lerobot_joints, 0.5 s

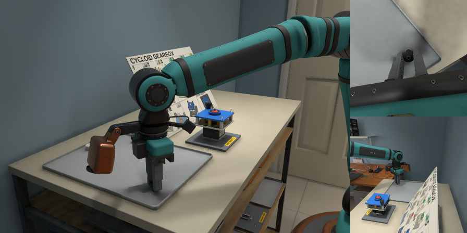R joints -60 16 89 0 75 -10, 438 650 25, 0 0 -100, -94 35 0, 20. Base. Camera -6 1088 399, 62 -72 -32, -76 -65 0
{"j1.pos": -60.0, "j2.pos": 15.9, "j3.pos": 88.9, "j4.pos": -0.2, "j5.pos": 75.1, "j6.pos": -9.6, "grip.pos": 19, "forward.pos": 0.0, "left.pos": 0.0, "turn_left.pos": 0.0}

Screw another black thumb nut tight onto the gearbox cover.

{"j1.pos": -57.6, "j2.pos": 11.2, "j3.pos": 89.3, "j4.pos": -0.2, "j5.pos": 79.5, "j6.pos": -21.2, "grip.pos": 0, "forward.pos": 0.0, "left.pos": 0.0, "turn_left.pos": 0.0}
